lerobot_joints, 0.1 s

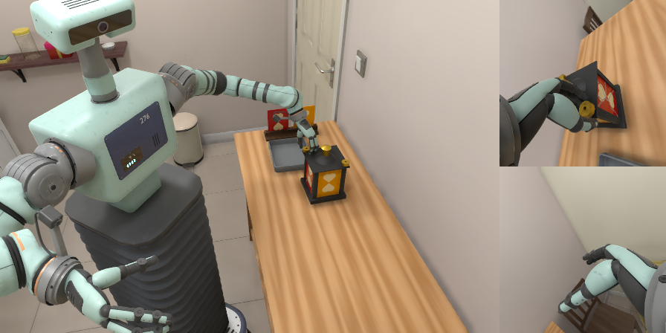R joints 3 77 25 127 -132 55 -86, 445 -340 582, 61 74 -27, 77 -63 1, 81, tips 13 -10 103, 18 89 104, 3 90 105. L joints -23 61 15 94 100 -61 -18, 306 544 176, -2 0 -100, -96 28 2, 34, tips 13 -16 105, 21 -63 106, 5 -62 105. Torso joints 428. Base. Camera 709 -501 1008, -41 65 -63, 87 49 -6
{"right_j1.pos": 2.7, "right_j2.pos": 76.6, "right_j3.pos": 24.7, "right_j4.pos": 126.8, "right_j5.pos": -131.6, "right_j6.pos": 55.4, "right_j7.pos": -86.1, "right_grip.pos": 100, "right_thumb_x.pos": 12.6, "right_thumb_y.pos": -10.3, "right_thumb_z.pos": 103.3, "right_index_x.pos": 17.8, "right_index_y.pos": 89.0, "right_index_z.pos": 104.3, "right_middle_x.pos": 3.4, "right_middle_y.pos": 89.6, "right_middle_z.pos": 105.3, "left_j1.pos": -22.8, "left_j2.pos": 61.2, "left_j3.pos": 15.5, "left_j4.pos": 94.0, "left_j5.pos": 100.5, "left_j6.pos": -61.3, "left_j7.pos": -18.1, "left_grip.pos": 43, "left_thumb_x.pos": 12.7, "left_thumb_y.pos": -15.8, "left_thumb_z.pos": 104.7, "left_index_x.pos": 20.5, "left_index_y.pos": -63.1, "left_index_z.pos": 105.6, "left_middle_x.pos": 5.4, "left_middle_y.pos": -62.4, "left_middle_z.pos": 105.1, "t1.pos": 427.6, "forward.pos": 0.0, "left.pos": 0.0, "turn_left.pos": 0.0}

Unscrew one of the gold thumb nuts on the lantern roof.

{"right_j1.pos": 2.8, "right_j2.pos": 76.7, "right_j3.pos": 24.7, "right_j4.pos": 126.7, "right_j5.pos": -131.6, "right_j6.pos": 55.5, "right_j7.pos": -86.0, "right_grip.pos": 100, "right_thumb_x.pos": 12.6, "right_thumb_y.pos": -10.3, "right_thumb_z.pos": 103.3, "right_index_x.pos": 17.8, "right_index_y.pos": 89.0, "right_index_z.pos": 104.3, "right_middle_x.pos": 3.4, "right_middle_y.pos": 89.6, "right_middle_z.pos": 105.3, "left_j1.pos": -14.6, "left_j2.pos": 62.4, "left_j3.pos": 12.9, "left_j4.pos": 82.9, "left_j5.pos": 120.1, "left_j6.pos": -79.0, "left_j7.pos": -43.9, "left_grip.pos": 42, "left_thumb_x.pos": 12.9, "left_thumb_y.pos": -15.5, "left_thumb_z.pos": 104.7, "left_index_x.pos": 20.5, "left_index_y.pos": -63.1, "left_index_z.pos": 105.5, "left_middle_x.pos": 5.4, "left_middle_y.pos": -62.3, "left_middle_z.pos": 105.1, "t1.pos": 427.3, "forward.pos": 0.1, "left.pos": -0.1, "turn_left.pos": 0.0}
